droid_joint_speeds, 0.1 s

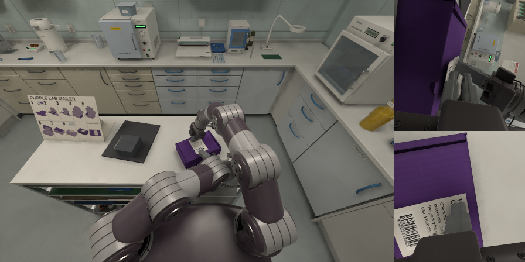R joints -13 49 28 62 24 35 -119, 554 -22 92, 9 26 -96, 91 38 18, 0. L joints -61 64 34 58 101 -81 67, 447 -64 107, 80 57 -21, 17 13 98, 8. Torso joints 857. Base. Camera 18 -7 828, 63 -4 -77, -7 -100 0

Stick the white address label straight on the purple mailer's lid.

[0.01, -0.28, 0.34, -0.16, -0.05, 0.10, 0.05, 1.00, 0.04, -0.94, 1.03, 0.36, -0.11, 0.09, 0.44, 0.90, 0.001, 0.000, 0.000, 0.00]
